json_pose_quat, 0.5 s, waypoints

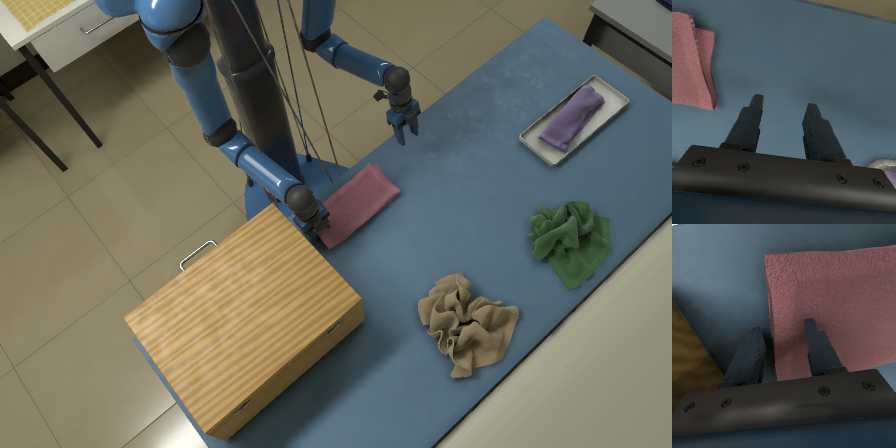R 387 -144 837, 5 14 -99, -1 99 14, 45. L 353 251 917, 26 0 -97, -1 100 0, 46. Base. Camera 1066 -493 2425, -37 23 -90, 63 77 -7
{"right": {"position": [0.387, -0.144, 0.837], "rotation": [0.024, -0.003, 0.997, 0.068], "gripper": 0.045}, "left": {"position": [0.353, 0.251, 0.917], "rotation": [0.130, -0.006, 0.991, 0.000], "gripper": 0.046}, "base": [0.000, 0.000, 0.000]}

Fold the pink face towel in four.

{"right": {"position": [0.387, -0.143, 0.834], "rotation": [0.026, -0.002, 0.997, 0.070], "gripper": 0.033}, "left": {"position": [0.354, 0.251, 0.917], "rotation": [0.129, -0.006, 0.992, 0.002]}}
